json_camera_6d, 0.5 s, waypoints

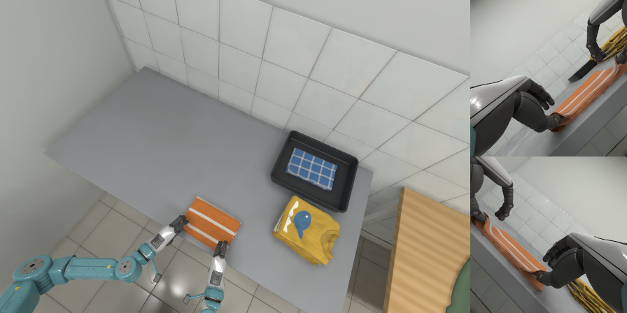R -53 347 804, 12 -28 95, 21 -93 -30, 24, tips 15 27 125, 21 66 125, 4 67 125. L -203 268 834, 41 -14 90, -50 80 35, 24, tips 15 -27 124, 21 -66 126, 4 -67 125. Base. Camera 1692, 7 -47 -88
{"right": {"position": [-0.053, 0.347, 0.804], "rotation": [-0.970, -0.238, 0.048, 0.214, -0.930, -0.299], "gripper": 0.024, "thumb": [0.015, 0.027, 0.125], "index": [0.021, 0.066, 0.125], "middle": [0.004, 0.067, 0.125]}, "left": {"position": [-0.203, 0.268, 0.834], "rotation": [0.767, 0.589, -0.254, -0.497, 0.796, 0.346], "gripper": 0.024, "thumb": [0.015, -0.027, 0.124], "index": [0.021, -0.066, 0.126], "middle": [0.004, -0.067, 0.125]}, "base": [0.000, 0.000, 0.000]}

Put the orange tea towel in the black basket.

{"right": {"position": [-0.079, 0.387, 0.769], "rotation": [-0.969, -0.242, 0.053, 0.219, -0.938, -0.269], "gripper": 0.024, "thumb": [0.015, 0.027, 0.124], "index": [0.021, 0.066, 0.125], "middle": [0.004, 0.066, 0.126]}, "left": {"position": [-0.228, 0.308, 0.799], "rotation": [0.767, 0.590, -0.252, -0.510, 0.799, 0.318], "gripper": 0.024, "thumb": [0.015, -0.028, 0.124], "index": [0.021, -0.066, 0.125], "middle": [0.005, -0.066, 0.125]}, "base": [0.000, 0.000, 0.000]}
